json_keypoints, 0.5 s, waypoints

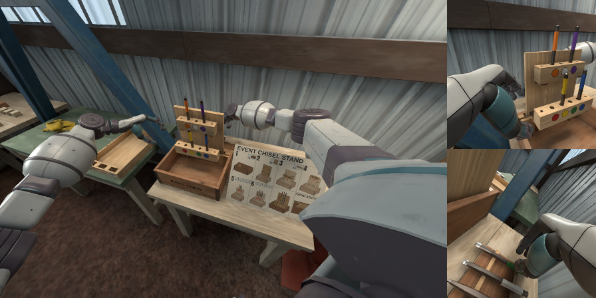R 866 -410 84, 18 10 -98, 74 64 20, 13, tips 21 41 153, 30 73 154, 6 76 154. L 809 -77 259, -30 -56 -77, -53 77 -36, 69, tips 21 -13 153, 30 -102 154, 6 -103 154. Base. Head -32 44. Camera 121 -44 735, 61 -38 -69, -53 -85 0
{"right": {"points": [844.6, -421.7, 201.8, 854.0, -421.0, 81.0, 878.7, -399.5, 87.7], "thumb": [21.1, 40.8, 153.1], "index": [29.7, 72.9, 153.8], "middle": [6.2, 76.2, 154.1]}, "left": {"points": [844.9, -10.2, 351.9, 785.9, -43.2, 243.2, 833.0, -111.8, 274.9], "thumb": [21.4, -13.0, 153.2], "index": [30.4, -102.2, 154.4], "middle": [5.5, -102.7, 154.2]}, "base": [0.0, 0.0, 0.000], "head": [-0.560, 0.766]}

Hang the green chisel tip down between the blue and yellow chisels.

{"right": {"points": [849.3, -425.8, 182.5, 853.0, -424.3, 61.0, 882.2, -400.5, 68.2], "thumb": [21.2, 39.6, 153.1], "index": [29.6, 77.4, 154.6], "middle": [6.2, 76.9, 154.2]}, "left": {"points": [845.1, -10.1, 351.6, 786.0, -43.0, 242.9, 833.1, -111.7, 274.7], "thumb": [21.2, -12.7, 153.2], "index": [30.3, -102.3, 154.4], "middle": [5.6, -103.3, 154.3]}}
